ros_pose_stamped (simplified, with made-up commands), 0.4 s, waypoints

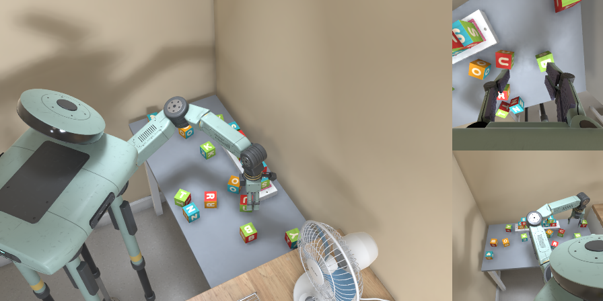R 417 -490 174, 1 0 -100, -89 -46 -1, 68. Camera -559 -819 1620, 60 27 -75, 39 -92 -1
pose: {position: {x: 0.4166, y: -0.4898, z: 0.1741}, orientation: {x: -0.854, y: 0.521, z: -0.004, w: 0.002}}
gripper: {position: 0.0679}

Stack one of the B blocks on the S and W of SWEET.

pose: {position: {x: 0.3569, y: -0.5036, z: 0.0723}, orientation: {x: -0.934, y: 0.357, z: -0.001, w: -0.002}}
